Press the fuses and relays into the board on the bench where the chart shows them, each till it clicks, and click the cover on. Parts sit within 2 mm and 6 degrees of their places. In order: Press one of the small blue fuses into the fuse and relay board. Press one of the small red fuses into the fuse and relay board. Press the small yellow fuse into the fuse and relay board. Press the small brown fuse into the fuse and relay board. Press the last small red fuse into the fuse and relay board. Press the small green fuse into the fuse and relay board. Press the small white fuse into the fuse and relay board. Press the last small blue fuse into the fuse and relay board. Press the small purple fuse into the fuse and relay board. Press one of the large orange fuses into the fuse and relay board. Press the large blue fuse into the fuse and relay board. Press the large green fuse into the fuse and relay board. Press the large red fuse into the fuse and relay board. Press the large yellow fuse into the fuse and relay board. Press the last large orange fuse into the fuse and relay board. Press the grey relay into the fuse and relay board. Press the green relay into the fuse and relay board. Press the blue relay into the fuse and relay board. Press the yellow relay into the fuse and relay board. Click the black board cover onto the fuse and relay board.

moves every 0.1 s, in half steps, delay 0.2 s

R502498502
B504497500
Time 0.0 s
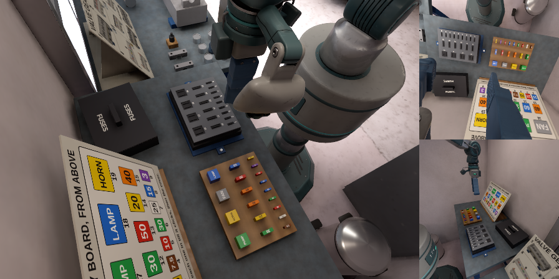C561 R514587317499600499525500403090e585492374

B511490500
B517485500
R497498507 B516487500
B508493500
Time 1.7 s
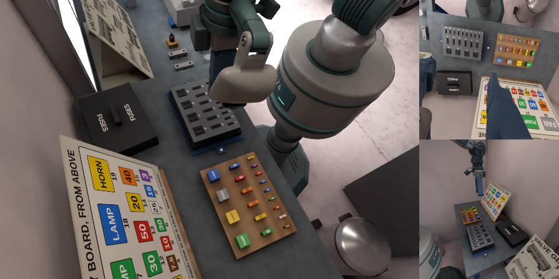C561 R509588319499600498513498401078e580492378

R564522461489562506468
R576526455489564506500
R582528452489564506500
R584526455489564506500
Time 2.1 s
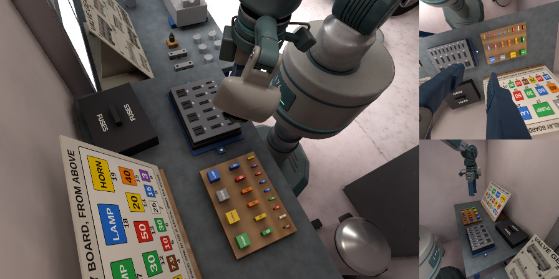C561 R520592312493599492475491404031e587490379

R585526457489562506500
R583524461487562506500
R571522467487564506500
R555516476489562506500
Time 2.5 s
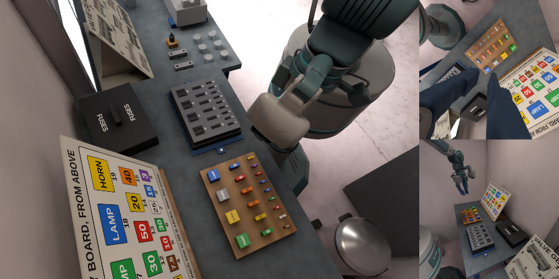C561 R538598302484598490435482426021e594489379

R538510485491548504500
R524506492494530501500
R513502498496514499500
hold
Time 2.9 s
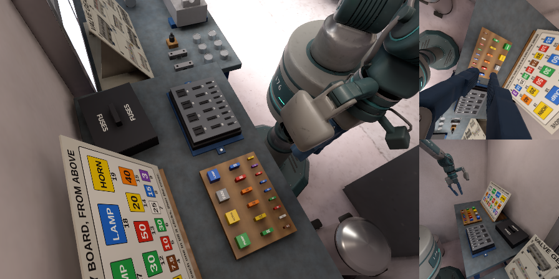C561 R549602297476597490412474460021e596489377

R502496502
hold
hold
hold
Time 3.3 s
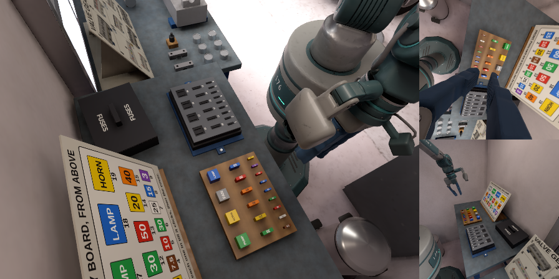C561 R549602296476597490411474462021e596489377

R501496504
R503494505
R503496505
hold
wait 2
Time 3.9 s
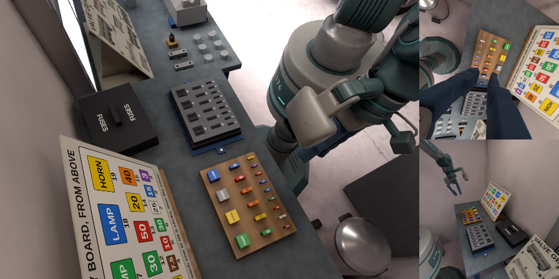C561 R549602297476597490411474462021e597489377

R502500502
R502508502e500510500
R501520504e500524500
R501530504e500536500
R502538502e500540498
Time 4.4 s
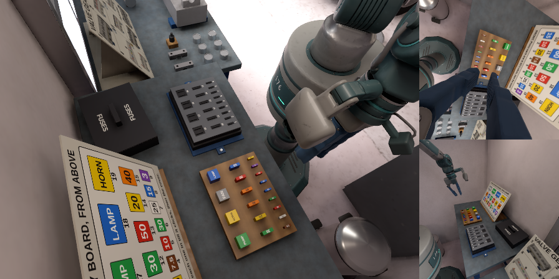C561 R549603297476597490411474462021e596491377

R502550502e497544493
R502550502e497544493
R502542502e498542498
R504536503e500540500
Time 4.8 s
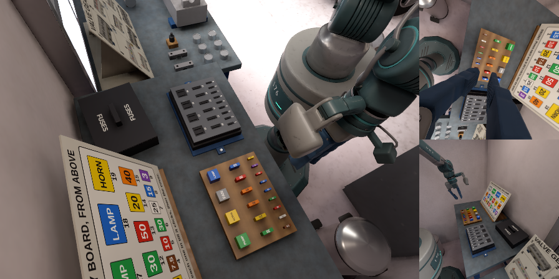C561 R549613297476597490411474462021e596500376

R503534505e500540500
R502538502e500540500
R502540502e498542498
R502538502e500542500
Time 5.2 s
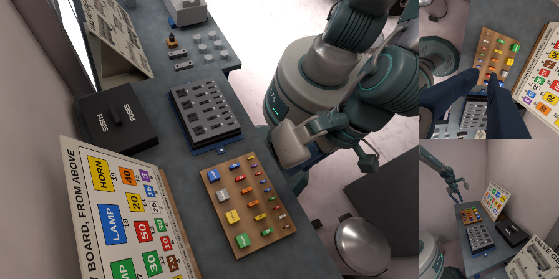C561 R549623297476597490411474462021e596509376

R502536502e500542500
R502538502e500542500
R502538502e500542500
R502540502e500542500
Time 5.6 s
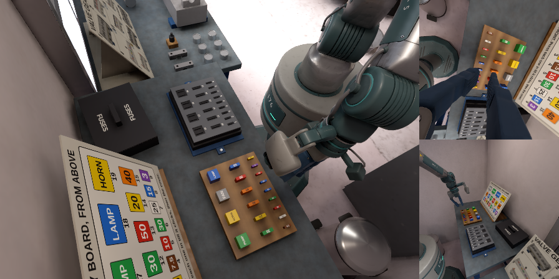C561 R549632297476597490411474462021e596518376

R502538502e500542500
R502540502e498542498
R502538502e500542498
R502536502e500542502
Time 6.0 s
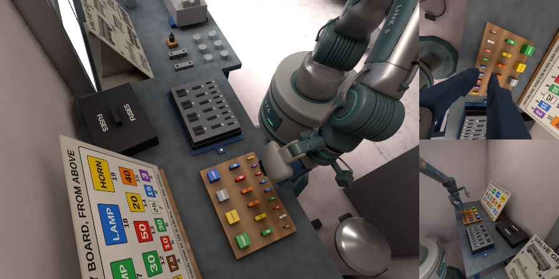C561 R550641297476597490411474462021e596527376

R502526502e503540507
R500514502e501526504
R500502502
hold
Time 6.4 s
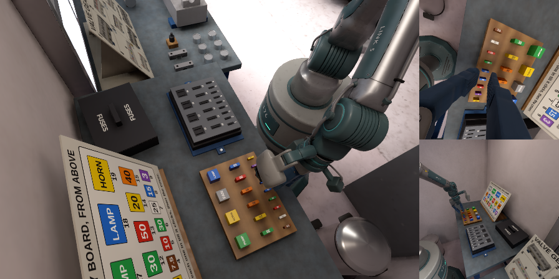C561 R550647297476597490411474462021e597535377

hold
hold
hold
R498506502
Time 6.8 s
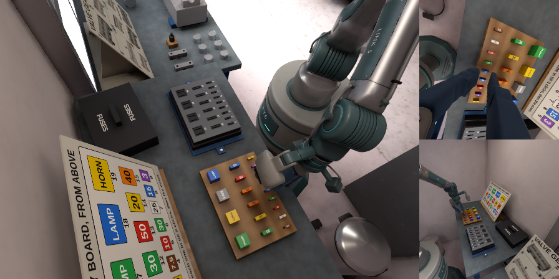C561 R549647297476597490411474462021e597535377

R492514500
R486522499
R486524499498502502500
R489524502
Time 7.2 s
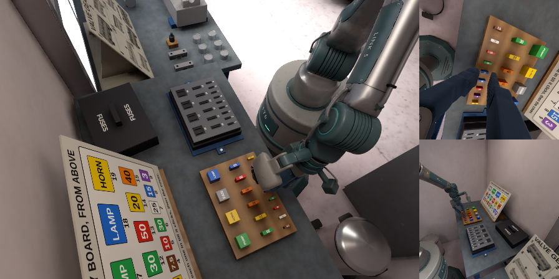C561 R547651296476597490411474462021e595535375

R495518503
R500512502
R502508502
hold
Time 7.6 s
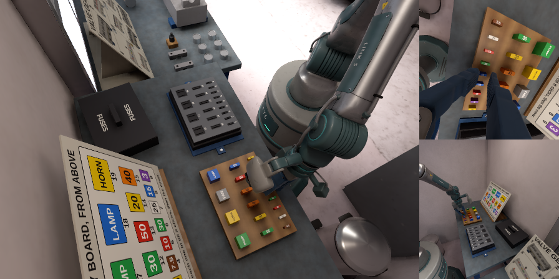C561 R546655296476596489411474463021e594536372

R502500502
hold
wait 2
R502504502498502500500
R502508500
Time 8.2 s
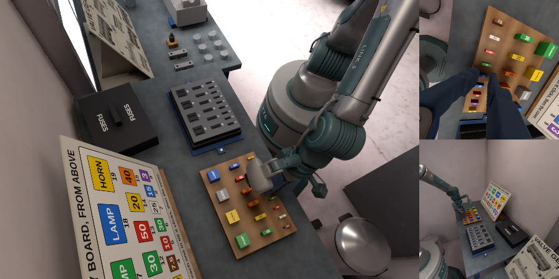C561 R546656296476596489411473463021e593536372

R502512502
R502510502
R502508502
R504504503
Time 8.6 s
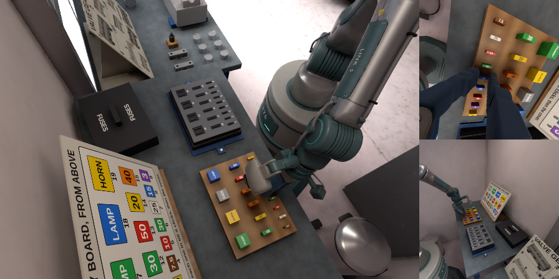C561 R546658296476596489411473464021e593537370

R504502503
hold
hold
R502498502500500500492
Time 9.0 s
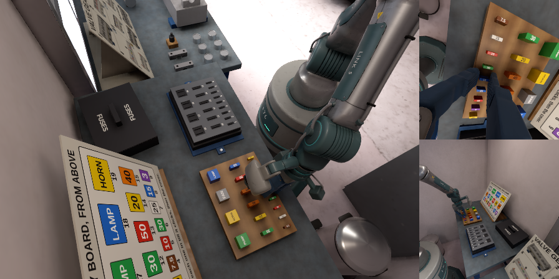C561 R546659296476596489411473464021e593537370

hold
hold
hold
hold
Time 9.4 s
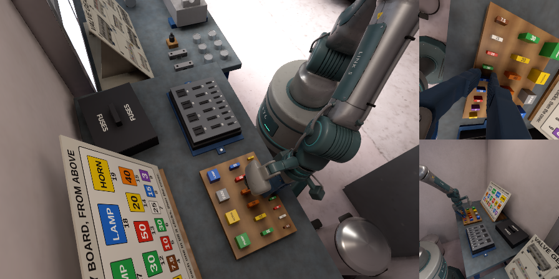C561 R546659296476596489411473464018e593537370

R502498502500500500495
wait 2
R502488502
R502474502
R501458504
R498448510
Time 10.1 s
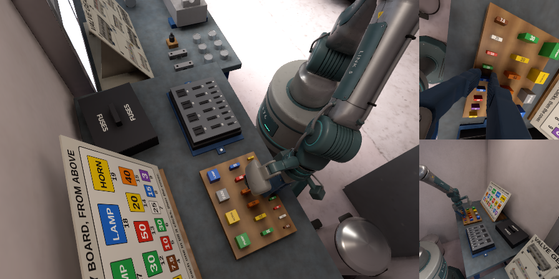C561 R546657296476596489411473464018e593536371

R489448526
R479452549
R468468571
R461484586
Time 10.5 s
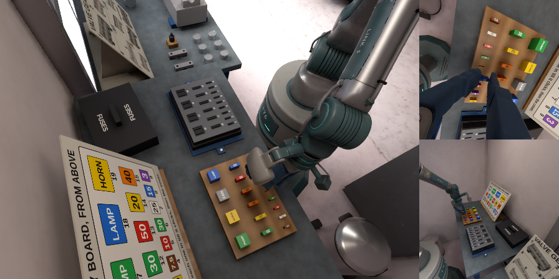C561 R543646303476596488411473464018e596534380

R458496592
R458498594
R460498594502500500500
R461498590
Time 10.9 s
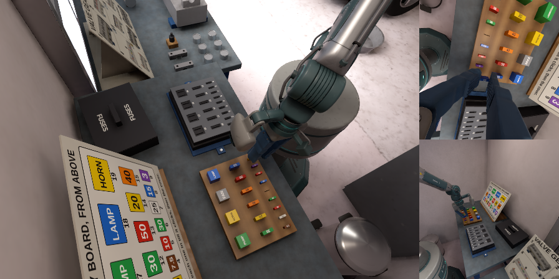C561 R535645320476596488411474464018e599532391

R464498583
R468498571
R475498556
R482502543
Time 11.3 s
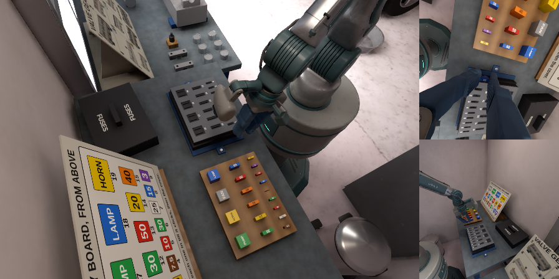C561 R526645337476596488411474464018e602532396

R486502532502500500500
R492504523
R496506511
R499506504
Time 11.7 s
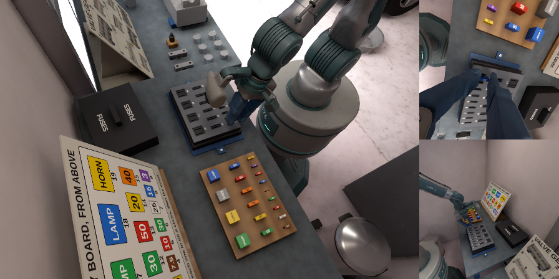C561 R523646345476597489411474463018e603532397

R502504502
R502502502
hold
R502500500
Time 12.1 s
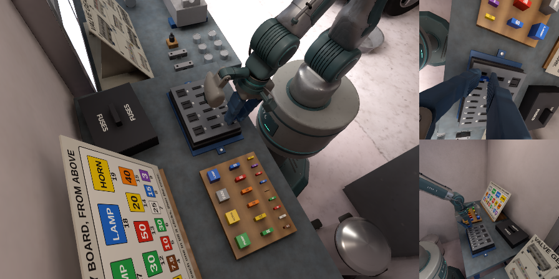C561 R523648345476597489411474463018e602532397

hold
hold
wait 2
R502504502
R500508502
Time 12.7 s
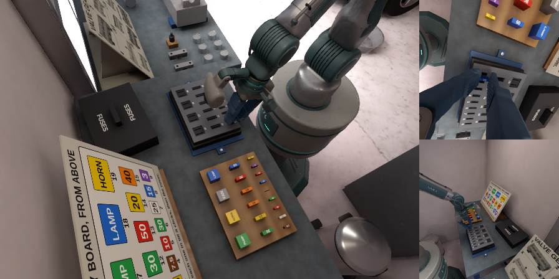C561 R523648345476597489411474463018e602532397

R500508502
R502504500
R502502500
hold
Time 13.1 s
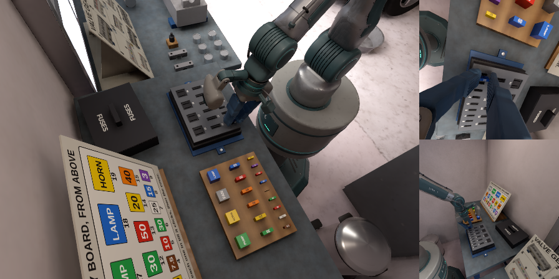C561 R523650345476597489411474463018e601532396

hold
hold
R502500502500502502490
R502502502
R502506502
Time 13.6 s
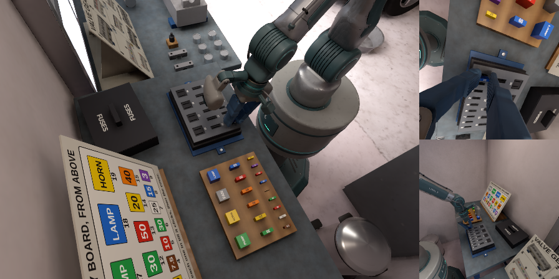C561 R522650345476596489411473464018e601532396

R500508500
R500510500
R502510502
R504514503
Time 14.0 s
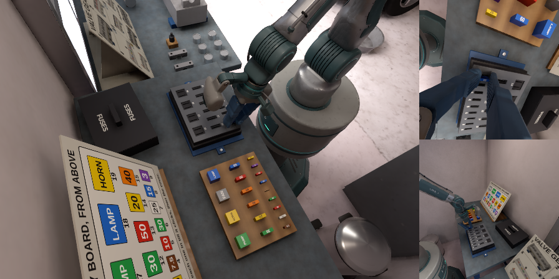C561 R522652345475596490411473464017e600532395

R504516503
hold
hold
R502502502500500500510
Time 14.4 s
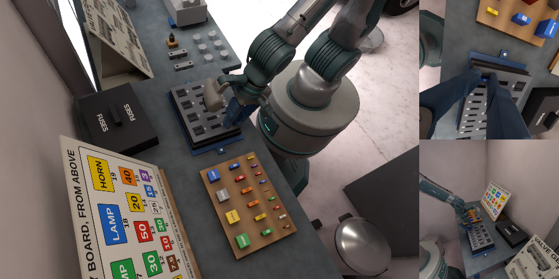C561 R522653345475596489411473464017e599532394

R502498502500500498504
R502496502
R506496503
R504486501500498502500
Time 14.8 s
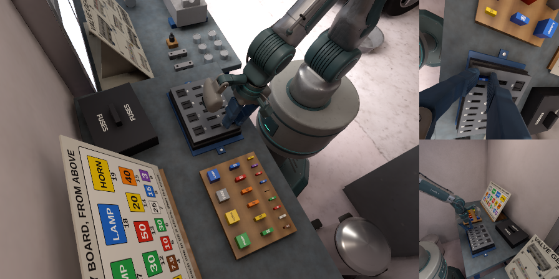C561 R522653345476597490410474464021e599532394

R504478501
R509480504
R515486507
R515494507
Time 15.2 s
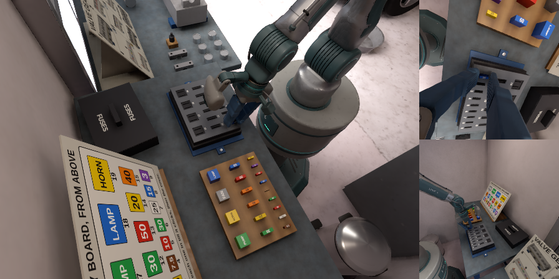C561 R523650345475596489411473463021e602532396

R511502506
R506510503
R502512502
R502512500
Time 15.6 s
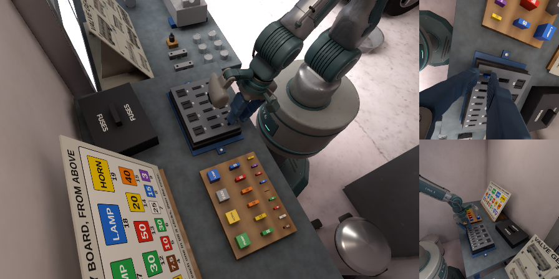C561 R525651346475596489411473463021e603532397

R502512500
R502514502
hold
hold
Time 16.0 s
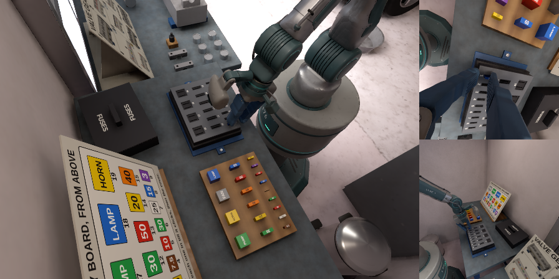C561 R525651346475596489411472463021e602532397

R502500500
R505486495
R513480474
R521480453
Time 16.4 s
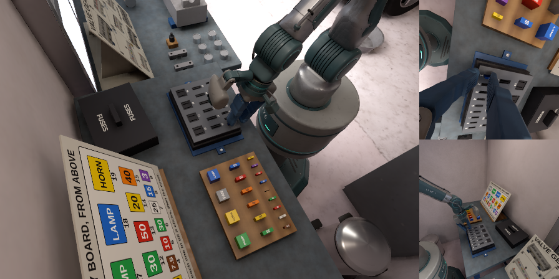C561 R525650346475596489411473463021e603532397

R529488432
R534494417
R540498406
R543498400
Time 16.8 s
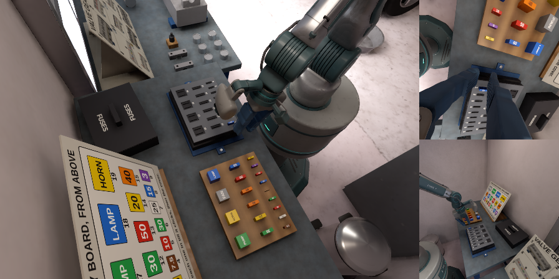C561 R531648332475596490411473463021e601532394

R544498398
R544498396
R544500396
R541500400
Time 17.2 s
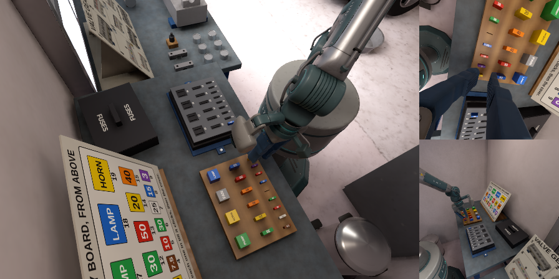C561 R540648310475596490411473463021e597533384

R538502409
R533504425
R525512444
R518518459
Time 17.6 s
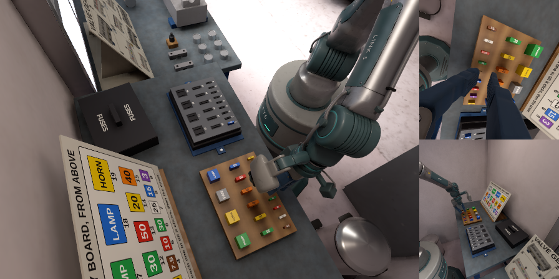C561 R548649291475596490411473463021e595536372

R511522476
R506520491
R502514498
R502510502
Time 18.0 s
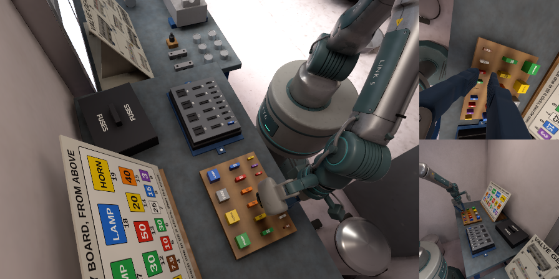C561 R550654284476596490411474463021e594538365

R502506502
R502502502
hold
hold
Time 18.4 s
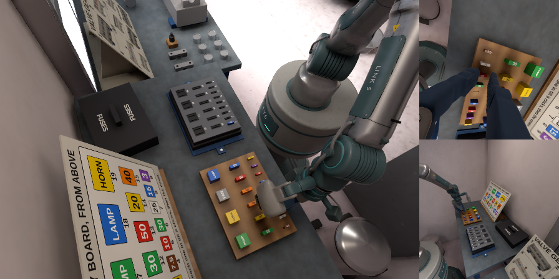C561 R551655284476596489411474463021e593539364

hold
R502504502
R504510503
R504512503
R504510503
R502508502
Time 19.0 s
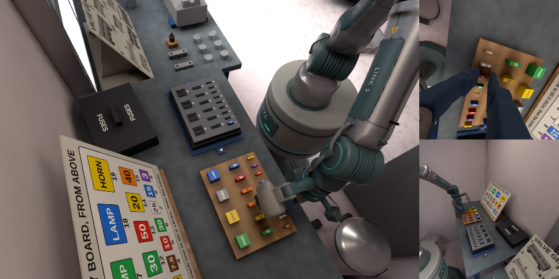C561 R551658284476596489411474463021e593539363

R502506502
hold
hold
R502498502498500502492
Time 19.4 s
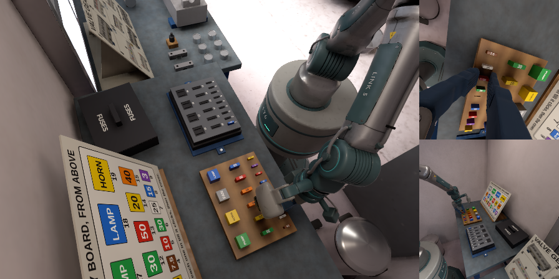C561 R551659284476596489411474463021e593540362

hold
R502498502500500500500
hold
hold
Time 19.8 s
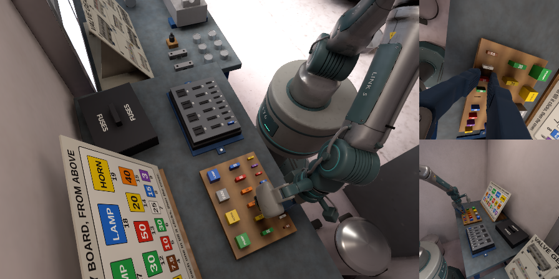C561 R551660285475596488411473464018e593540362

R502496502500500500495
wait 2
R502486502
R502472502
R501454506
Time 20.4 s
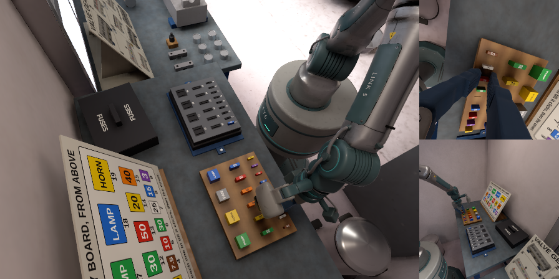C561 R551659284476596489411473464018e593539363

R498446512
R485446536
R472456560
R464474585
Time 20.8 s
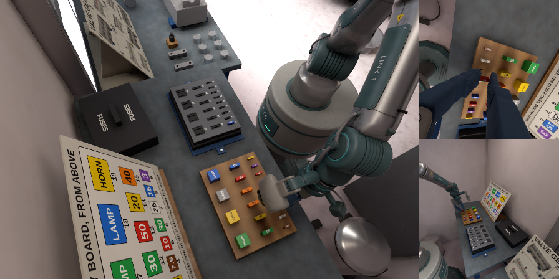C561 R550649288476596489411473463018e595537370

R457488598
R456496604
R456498604
R456498604
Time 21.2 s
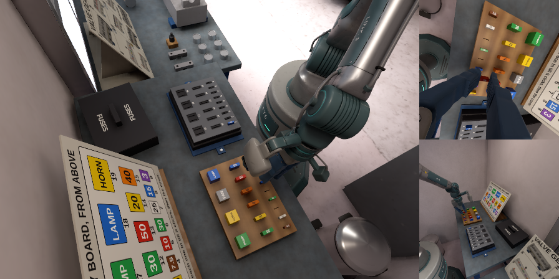C561 R541646307476596488411473464018e597533384

R454498603
R454496603
R456498602
R460498592
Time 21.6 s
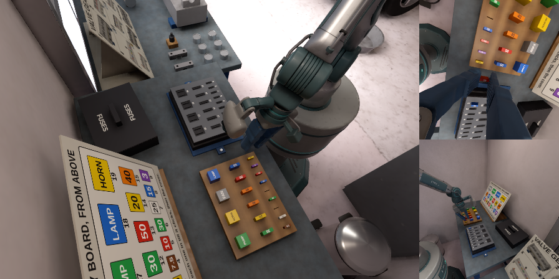C561 R529645331476596488411473463018e601532394

R465498579
R474502562
R481506547
R486510532
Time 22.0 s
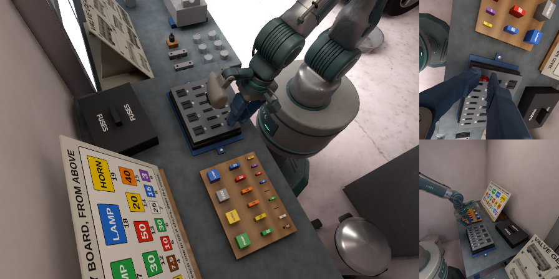C561 R522646347475596488411473464018e604532398

R492512519
R498512510
R501510504
R500506500
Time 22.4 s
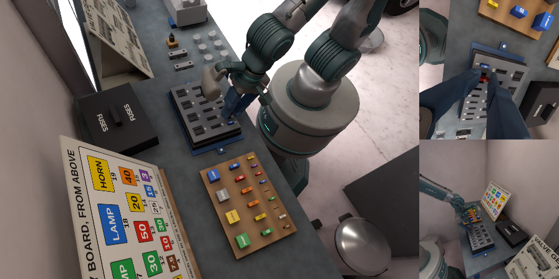C561 R520649350475596489411473463018e602532397

R500502500
R502500500
hold
hold
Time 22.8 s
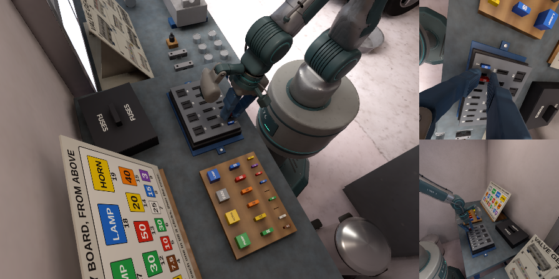C561 R520650350475596489411473464018e602532397

hold
R502502502500500500490
R502506502
R502508500
R502508500
R502508500
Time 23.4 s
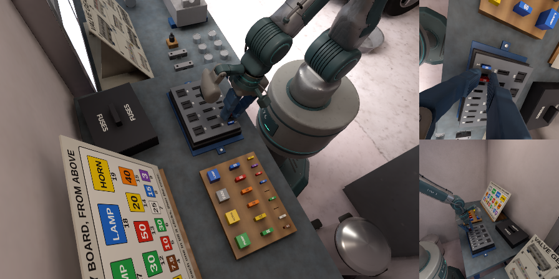C561 R520651350475596489411473464018e601532396

R502510502
R502514502
R504516503
R504514503
